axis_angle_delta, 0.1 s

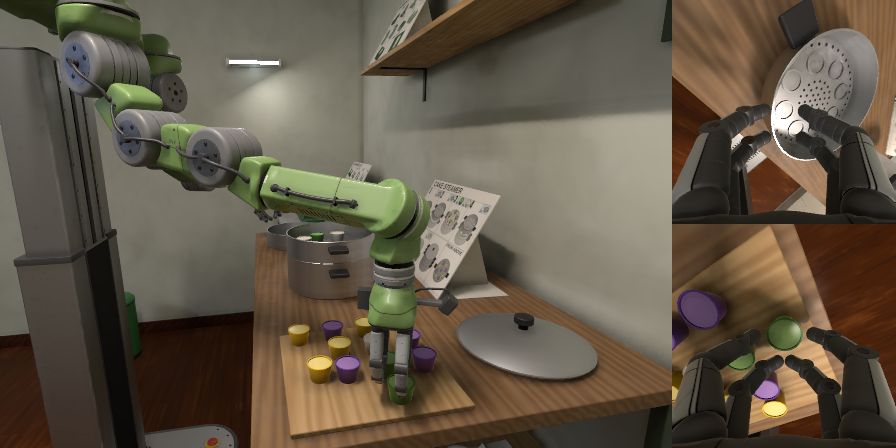R 541 -535 891, -1 0 -100, -43 -90 0, 50, tips 18 -33 146, 18 33 146, -18 8 147, -18 -8 147. L 390 528 943, 35 -22 -91, 77 -48 41, 29, tips 18 23 146, 18 -23 146, -18 -23 146, -18 23 147. Base. Camera 365 -1035 1242, 18 96 -21, 98 -19 -2

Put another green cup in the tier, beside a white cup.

right position: 0.0 0.0 -1.1; rotation: 0.57 -0.82 0.08 0.5; thumb: 0.0 0.0 0.0; index: 0.0 0.0 0.0; middle: 0.0 0.0 0.0; ring: 0.0 0.0 0.0
left position: 0.0 0.0 0.0; gripper: 2.9; thumb: 0.0 0.0 0.0; index: 0.0 0.1 0.0; middle: 0.0 0.0 0.0; ring: 0.0 0.0 -0.1
base: 0.0 0.0 0.0
